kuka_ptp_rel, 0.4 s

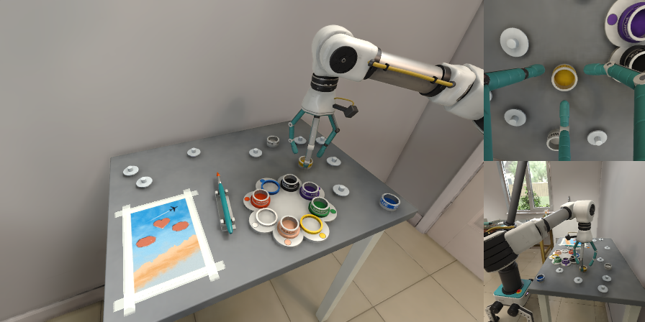R joints 135 48 -88 107 107 -102 -19, 667 -213 36, 0 0 -100, 16 99 0, 63, tips 0 -38 199, 33 19 199, -33 19 200. Torso joints 73. Base. Camera 244 174 441, 72 -31 -62, -39 -92 1

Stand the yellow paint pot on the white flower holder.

PTP_REL {A1 -1.44, A2 0.62, A3 -0.37, A4 1.27, A5 -1.29, A6 1.21, A7 0.28}
GRIP(37.1)
SET_thumb({thumb_x 0.0, thumb_y 13.9, thumb_z 0.0})
SET_index({index_x -11.7, index_y -7.5, index_z 0.0})
SET_middle({middle_x 12.9, middle_y -7.2, middle_z 0.0})
